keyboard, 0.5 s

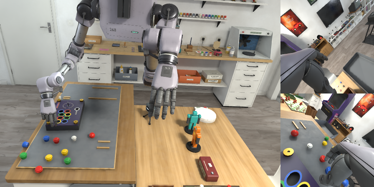R -446 740 942, 0 100 0, 40 0 -92, 41, tips 15 19 124, 23 75 125, 5 75 125, -11 40 66, -27 38 59. L 79 361 580, 0 100 0, 20 0 98, 96, tips 15 12 123, 26 -105 124, 5 -106 125, -16 -106 122, -40 -102 103. Base. Camera 1723, 3 48 87, 100 -7 0

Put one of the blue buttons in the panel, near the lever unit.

R> a11 f2 s18 q2 x1
